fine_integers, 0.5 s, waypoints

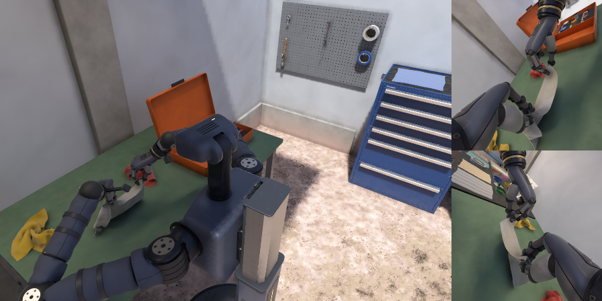R 477 -33 970, 13 17 -98, 60 77 21, 0, tips 16 41 122, 24 55 124, 6 54 124, -10 43 56, -22 42 51. L 478 109 979, 14 -13 -98, -70 69 -19, 1, tips 14 -33 125, 24 -48 125, 6 -51 125, -10 -43 56, -22 -42 51. Base. Camera -342 559 1803, 45 -68 -58, -83 -55 1
47735,-3282,96955,10004,28931,3051,0,1567,4089,12209,2353,5516,12437,553,5362,12357,-1000,4288,5567,-2201,4207,5093,47783,10889,97882,-11855,28142,-2679,113,1409,-3311,12487,2423,-4791,12493,623,-5057,12544,-1047,-4282,5575,-2200,-4190,5092,0,0,0

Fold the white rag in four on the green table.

46247,-2859,103720,10195,28524,3850,7,1593,4300,12146,2316,5402,12379,594,5239,12315,-1076,4258,5588,-2129,4128,5127,46328,11411,104714,-11559,27857,-3683,0,1632,-4689,12106,2234,-4275,12346,565,-4606,12289,-1061,-4248,5590,-2138,-4126,5118,14,0,6
